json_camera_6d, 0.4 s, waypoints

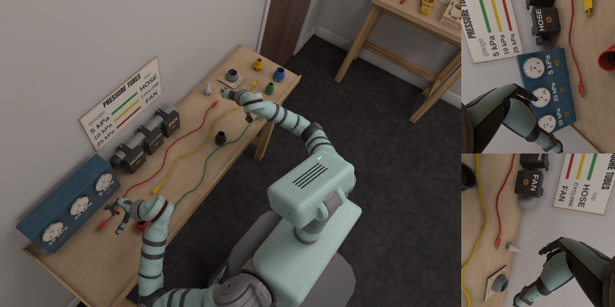R 6 -254 1343, 12 -34 93, -97 -24 4, 55, tips 13 -7 104, 13 85 105, 5 36 63. L -380 210 1036, -71 65 27, 55 75 -37, 55, tips 13 7 104, 13 -85 105, 5 -36 63. Base. Camera 1214, 9 -50 -86
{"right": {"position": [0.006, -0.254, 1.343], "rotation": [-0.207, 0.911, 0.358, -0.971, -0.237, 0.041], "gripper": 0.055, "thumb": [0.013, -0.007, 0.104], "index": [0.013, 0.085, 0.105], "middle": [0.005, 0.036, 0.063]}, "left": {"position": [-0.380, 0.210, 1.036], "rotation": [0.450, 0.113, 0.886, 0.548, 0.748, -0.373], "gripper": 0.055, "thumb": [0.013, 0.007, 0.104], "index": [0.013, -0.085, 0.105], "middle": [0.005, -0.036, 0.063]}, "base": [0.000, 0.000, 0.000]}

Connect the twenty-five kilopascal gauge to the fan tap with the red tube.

{"right": {"position": [-0.037, -0.250, 1.385], "rotation": [-0.353, 0.884, 0.307, -0.901, -0.410, 0.143], "gripper": 0.026, "thumb": [0.013, 0.013, 0.105], "index": [0.013, 0.064, 0.105], "middle": [0.005, 0.036, 0.063]}, "left": {"position": [-0.412, 0.204, 1.080], "rotation": [0.402, -0.035, 0.915, 0.712, 0.640, -0.288], "gripper": 0.026, "thumb": [0.013, -0.013, 0.105], "index": [0.013, -0.064, 0.105], "middle": [0.005, -0.036, 0.063]}, "base": [0.000, 0.000, 0.000]}
